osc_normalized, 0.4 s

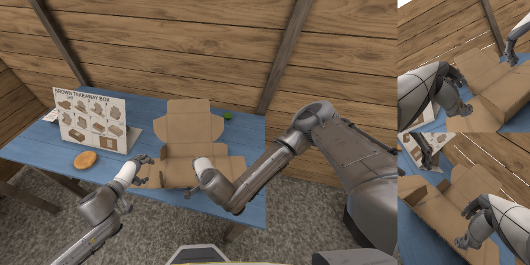R 443 -17 112, 12 4 -99, 97 20 12, 57, tips 13 16 134, 25 89 136, 6 88 135, -11 89 131. L 466 195 128, 42 -33 -84, -84 21 -50, 54, tips 13 -16 134, 25 -86 135, 7 -85 135, -11 -86 131. Base. Camera 132 -2 764, 64 -3 -76, -5 -100 0

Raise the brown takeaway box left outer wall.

[-0.148, 0.012, -0.174, -0.004, -0.053, -0.185, 0.20, -0.001, 0.014, 0.000, 0.000, -0.037, 0.000, 0.000, -0.027, 0.000, 0.000, -0.027, 0.000, -0.226, 0.028, -0.152, 0.035, -0.349, -0.135, -0.03, 0.000, 0.000, 0.000, 0.000, 0.000, 0.000, 0.000, 0.000, 0.000, 0.000, 0.000, 0.000, 0.000, 0.000, 0.000]
